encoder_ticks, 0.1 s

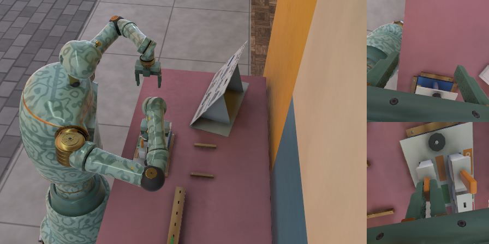R joints 94 30 -73 122 -137 132 145, 399 -94 960, 0 0 -100, -98 22 0, 8. L joints 111 64 -85 131 144 -122 7, 384 259 991, -1 1 -100, 98 -22 -1, 90. Torso joints 247. Base. Camera 386 -1251 2244, 8 70 -71, 100 -10 1
3114,2390,1219,3434,488,3549,3702,8,3315,2779,1085,3541,3691,664,2128,90,247,0,0,2048

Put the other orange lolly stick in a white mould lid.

3109,2390,1216,3434,485,3545,3703,0,3315,2778,1085,3539,3692,664,2128,90,247,0,0,2048
